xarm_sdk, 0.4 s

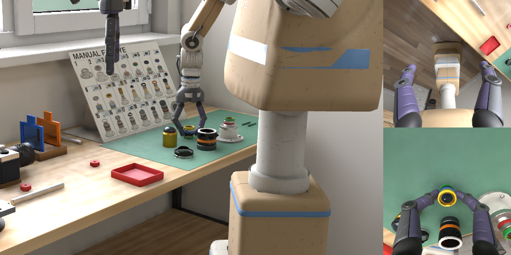R 155 -677 23, 0 0 -100, -95 -32 0, 29, tips 0 -23 145, 0 23 146. L 347 -13 351, 0 0 -100, 0 -100 0, 126, tips 0 75 146, 0 -74 147. Base. Camera 260 1179 546, -6 -96 -26, -100 5 3
right.set_servo_cartesian([154.5, -677.3, 23.0, -180.0, -0.1, -71.2])
right.set_gripper_position(193)
right.move_thumb(0.0, -22.7, 145.4)
right.move_index(0.0, 22.5, 146.4)
left.set_servo_cartesian([347.1, -13.1, 351.2, -179.9, 0.1, 0.0])
left.set_gripper_position(850)
left.move_thumb(0.0, 74.6, 146.0)
left.move_index(0.0, -74.0, 146.6)
base.move(0.0, 0.0, 0.0)

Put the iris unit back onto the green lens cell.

right.set_servo_cartesian([154.5, -677.4, 62.7, -179.9, 0.0, -71.2])
right.set_gripper_position(93)
right.move_thumb(0.0, -14.3, 142.7)
right.move_index(0.0, 9.7, 142.5)
left.set_servo_cartesian([347.0, -13.1, 351.3, -180.0, 0.1, 0.0])
